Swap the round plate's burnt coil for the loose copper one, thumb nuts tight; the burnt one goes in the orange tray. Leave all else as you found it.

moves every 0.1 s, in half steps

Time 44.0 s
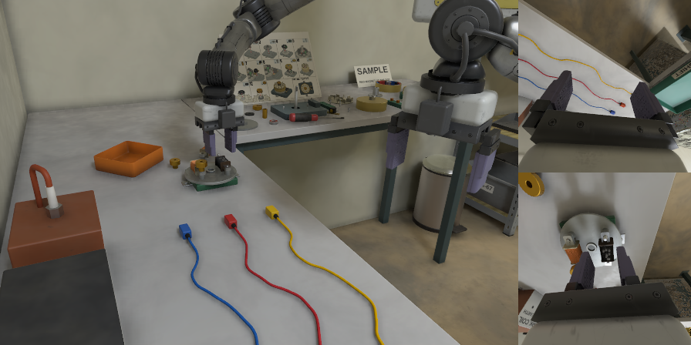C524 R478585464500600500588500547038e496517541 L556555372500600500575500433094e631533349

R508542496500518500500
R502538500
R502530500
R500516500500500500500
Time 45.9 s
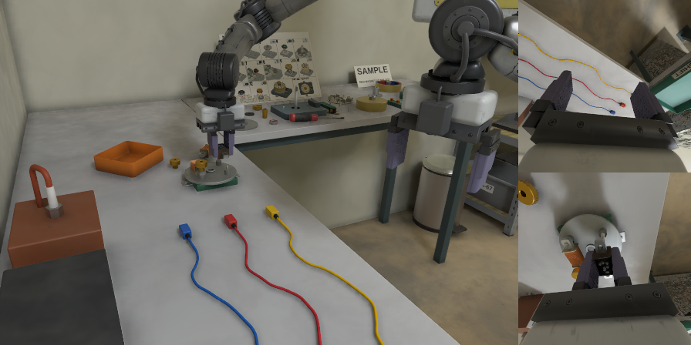C524 R477584464500600500592500538023e497519541 L556555372500600500575500433094e631533349

R450460515500518500500
R420476523500520500500
R400490528500520500500
R391498530500518500500
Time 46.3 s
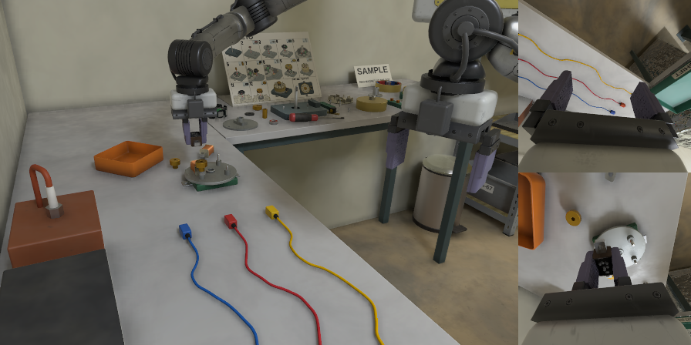C524 R460579469500600500597500525023e494514541 L556555372500600500575500433094e631533349

R389498530500518500500
R389498530500520502500
R389500530500520502500
R389502530500520502500
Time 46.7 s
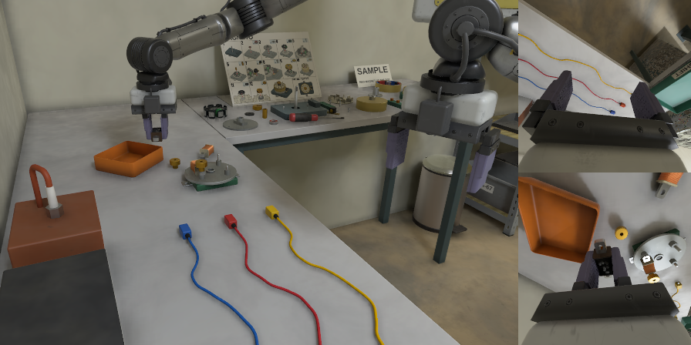C524 R437579475500600500599500512023e492515535 L556555372500600500575500433094e631533349

R394504528500520502500
R412514525502520502500
R434528517502518500500
R464536509502516500500
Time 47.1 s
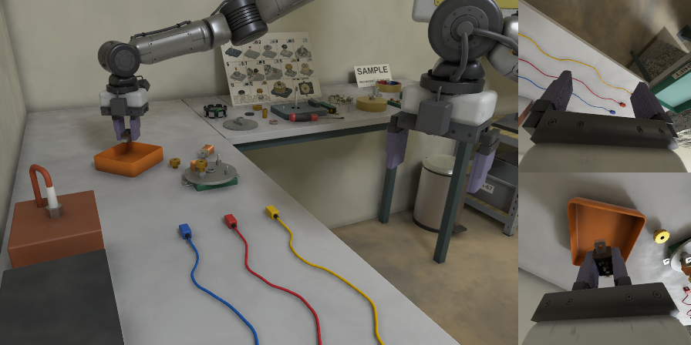C524 R420583480501600500600499498023e488518523 L556555372500600500575500433094e631533349

R486532504500512502500
R496520502500506502500
hold
hold
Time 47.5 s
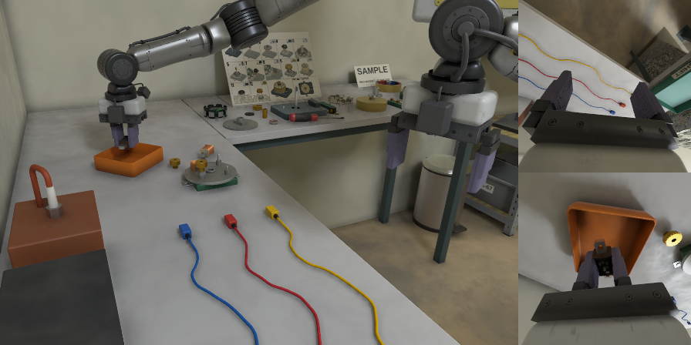C524 R420587480500600500600500494023e488520520 L557555372500600500575500433094e631533349

hold
R500512500
R500526500
R502542498
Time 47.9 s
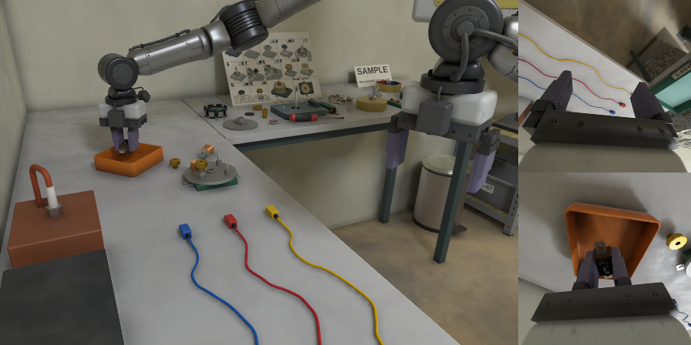C524 R419590480500600500600500494023e488521519 L556555372500600500575500433094e631533349

R502548498
R500540500
R500526500500500500512
R498512500
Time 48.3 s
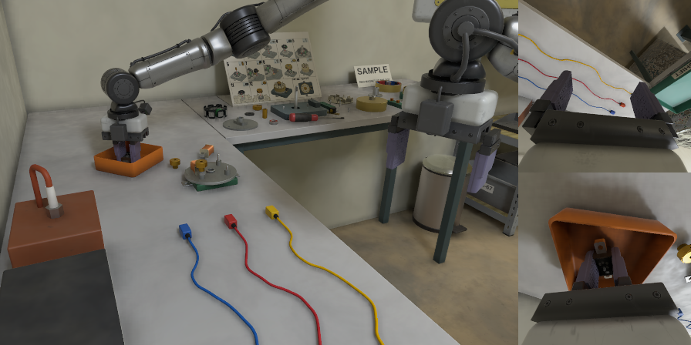C524 R420597480500600500600500494023e489524514 L557555372500600500575500433094e631533349

hold
hold
hold
hold
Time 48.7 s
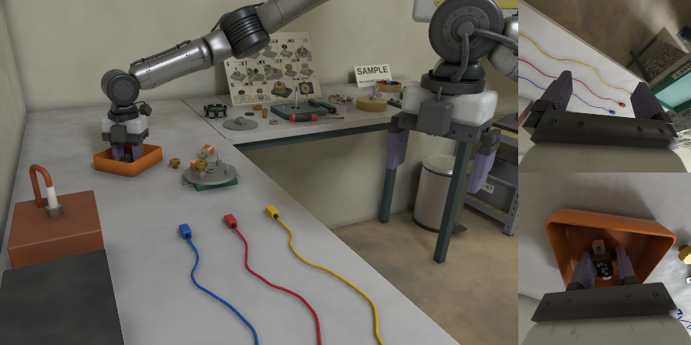C524 R420598480500600500600500494035e489525513 L557555372500600500575500433094e631533349

hold
hold
hold
R500486500
R502472500
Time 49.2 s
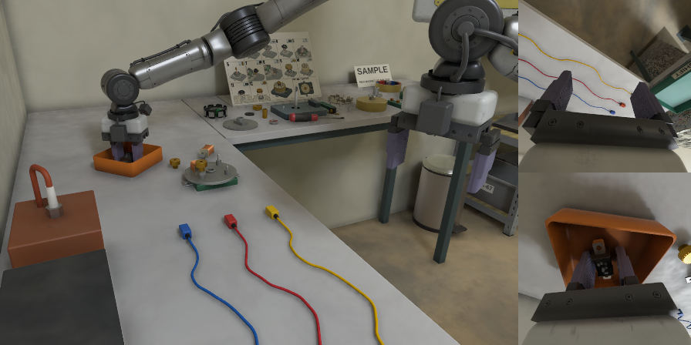C524 R420597480500600500600500494035e489524514 L557555372500600500575500433094e631533349

R508456504500504500500
R520450510500508500500
R548460523500510500500
R575476535500510500500
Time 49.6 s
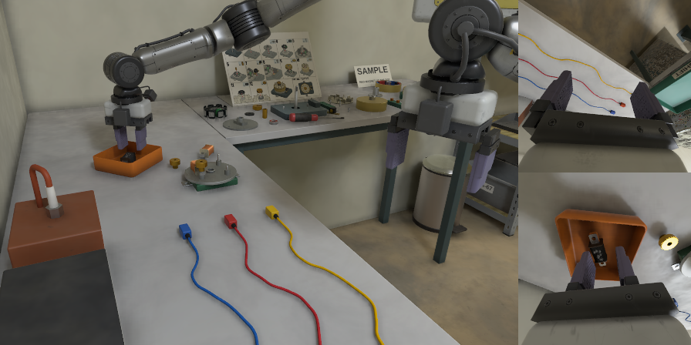C524 R424588482499600500599501489035e490521526 L556555372500600500575500433094e631533349

R597488544500510500500
R605494546500510498500
R607494546500512498500
R605496546500512498500
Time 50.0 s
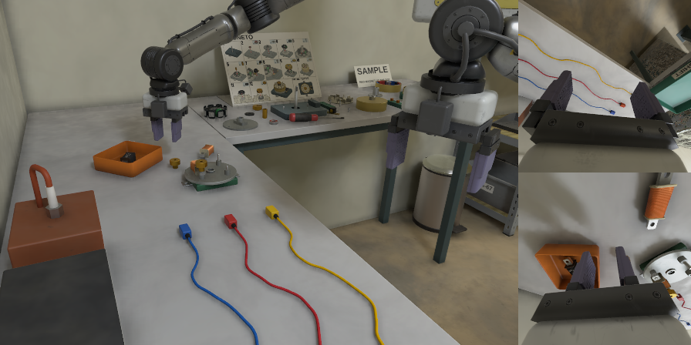C524 R445586491499600500598501482035e497511548 L557555372500600500575500433094e631533349

R601498542498510498500
R589502537498510498500
R564510527500510498500
R536516515500510500500
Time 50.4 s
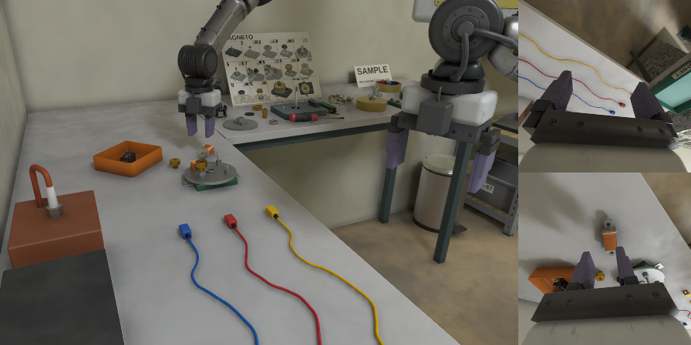C524 R463586499500600500597500475035e497494557 L556555372500600500575500433094e631533349

R514516504
R504510502
hold
hold
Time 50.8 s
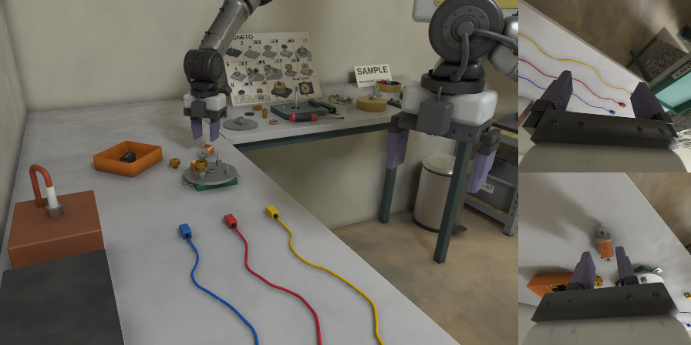C524 R465588499499600500596501472035e498495557 L556555372500600500575500433094e631533349

hold
R500510500
R502522498
R502536498e506534494
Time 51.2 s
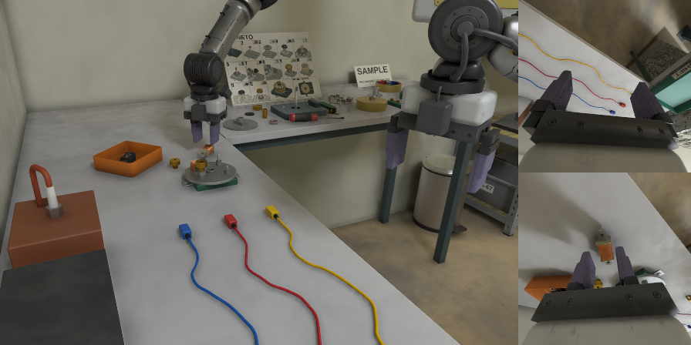C524 R465590499500600500596500472035e499497557 L556555372500600500575500433094e631533349

R502540498e510542494
R500536500e510538494
R502528500
R500514500
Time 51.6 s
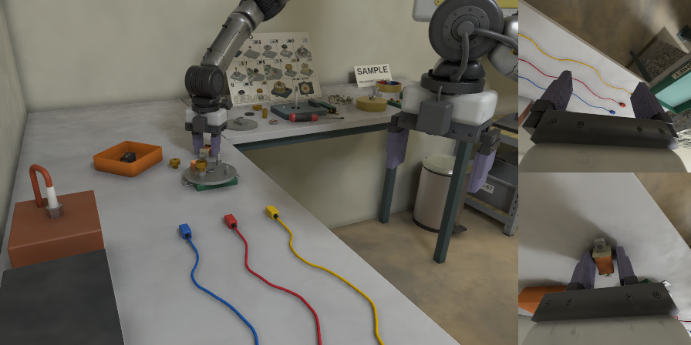C524 R465598499500600500596500472035e500505556 L557555372500600500575500433094e631533349

hold
hold
R500500500500500500465
R500500500
hold
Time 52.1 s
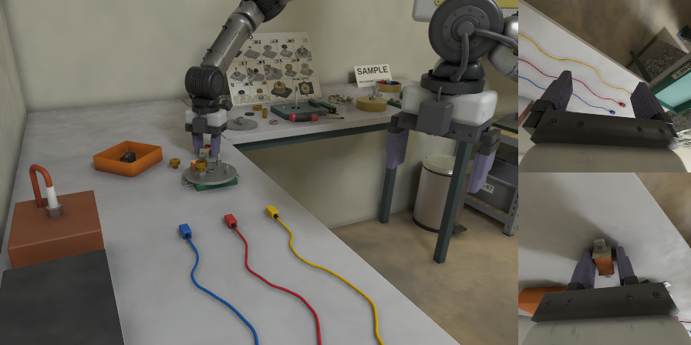C524 R465598499500600500596500472035e501505556 L557555372500600500575500433094e631533349

hold
hold
hold
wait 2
R500486500
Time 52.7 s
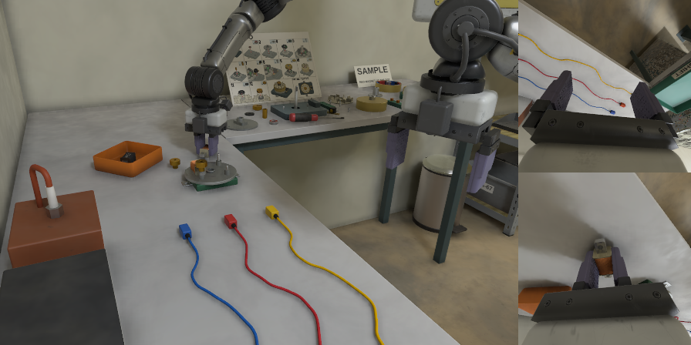C524 R465598499500600500596500472023e501505556 L556555372500600500575500433094e631533349

R500470500
R498440498500490500500
R502420490500478500500
R508420472500468500500
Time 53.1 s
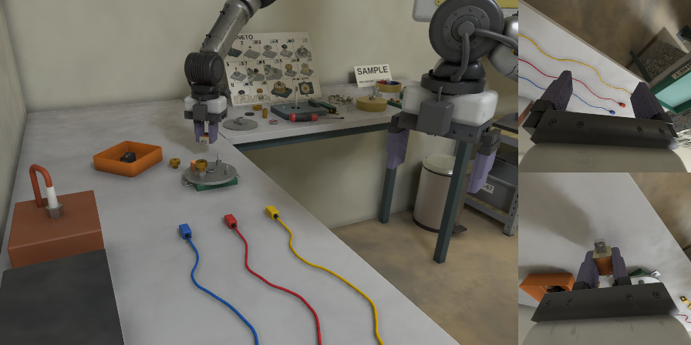C524 R465590499499600500597501476023e497494557 L557555372500600500575500433094e631533349

R517440454500464498500
R529468426500462498500
R538488407500462500500
R542498395500462500500
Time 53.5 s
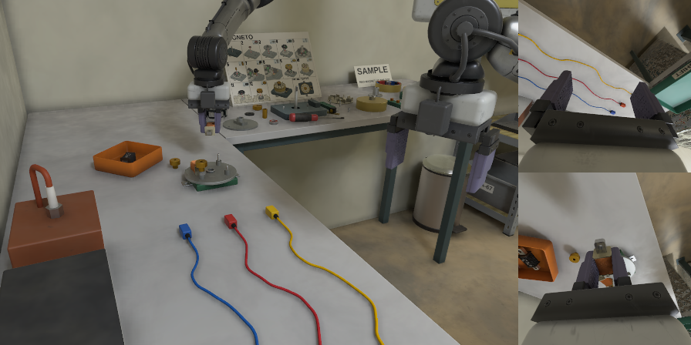C524 R469579488500600500600500502023e497499554 L556555372500600500575500433094e631533349

R540502393500460500500
R534512407500460500500
R527524428500462500500
R515530460500470500500
